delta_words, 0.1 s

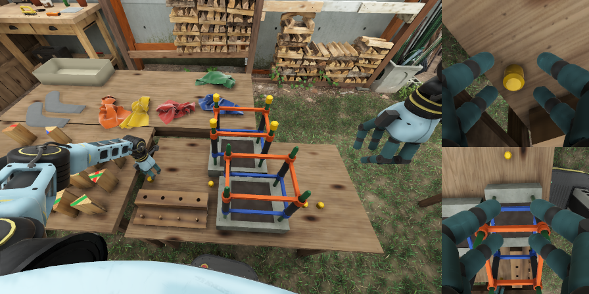R 361 333 237, 0 100 0, -7 0 -100, 25, tips 19 -20 131, 19 21 131, -19 21 130, -19 -20 131. L -344 742 408, -1 100 0, 84 0 -55, 37, tips 19 27 131, 19 -26 131, -19 -25 131, -19 26 131. Base. Camera 798, 0 80 61, 100 0 0

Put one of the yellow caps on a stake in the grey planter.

R right 1 down 1 tipaway 0 close 1t500500500i500500500m500500500r500499500 L left 2 down 27 near 1 tipaway 0 close 9t500496500i500504500m500504500r500497500 B500500500
